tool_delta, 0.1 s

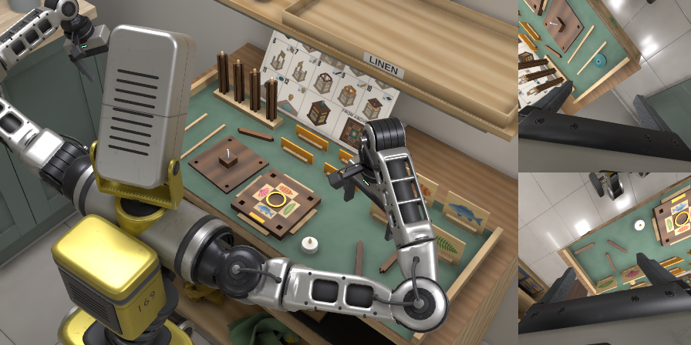R 213 974 806, 0 100 0, -57 0 82, 110. L -376 1007 1303, 38 92 5, -92 37 13, 110. Base. Camera 1235, 0 73 69, 100 0 0

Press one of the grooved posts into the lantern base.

R500500500 L499489526512501493500 B500500500
